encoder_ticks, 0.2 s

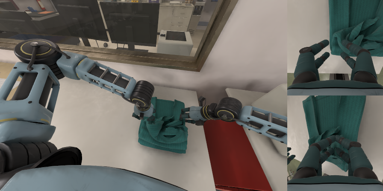R joints 89 64 -106 125 -99 47 -29, 428 -127 172, 21 44 -87, 6 -90 -44, 0, tips 19 -3 131, 19 5 132, -19 7 130, -19 -10 130. L joints 105 35 -110 130 -97 75 9, 363 79 204, 17 1 -98, 7 -100 0, 29, tips 19 23 131, 19 -22 132, -19 -23 131, -19 23 131. Torso joints 713. Base. Head 15 50. Camera 128 19 659, 62 17 -77, 26 -97 0
3062,2774,842,3466,923,2587,1717,0,19,-3,131,19,5,132,-19,7,130,-19,-10,130,3247,2443,799,3522,939,2901,2150,29,19,23,131,19,-22,132,-19,-23,131,-19,23,131,713,0,0,2048,2219,2617

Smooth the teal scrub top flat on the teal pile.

3062,2775,842,3466,923,2587,1717,0,19,28,106,19,-41,87,-19,-35,92,-19,34,93,3243,2430,802,3514,932,2894,2137,31,19,24,131,19,-24,132,-19,-23,131,-19,23,131,713,0,0,2048,2218,2617
